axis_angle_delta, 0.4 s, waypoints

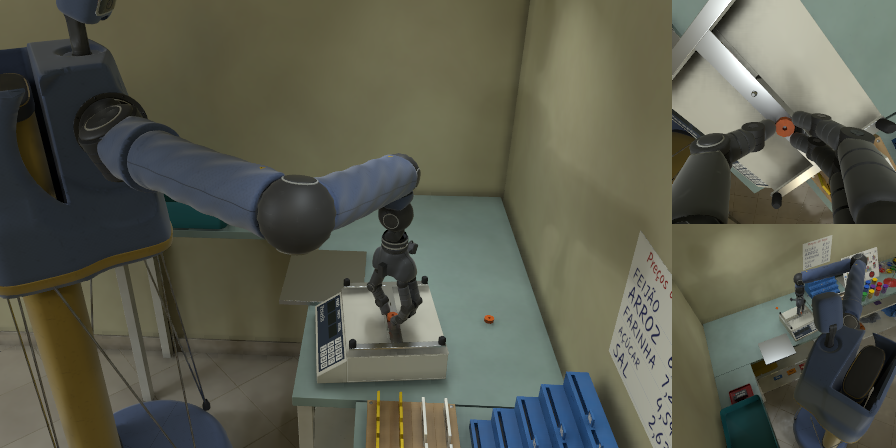R 579 -533 129, 1 0 -100, 34 -94 0, 18, tips 0 -22 176, 15 19 177, -15 19 177. Base. Camera -79 -1553 1048, 39 78 -49, 89 -45 -1

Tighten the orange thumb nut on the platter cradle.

position: 0.1 0.0 0.0; rotation: 0.00 0.00 -1.00 22.0; gripper: 0.0; thumb: 0.0 0.5 -0.2; index: 0.0 -0.4 -0.1; middle: 0.0 -0.3 -0.1
base: 0.0 0.0 0.0
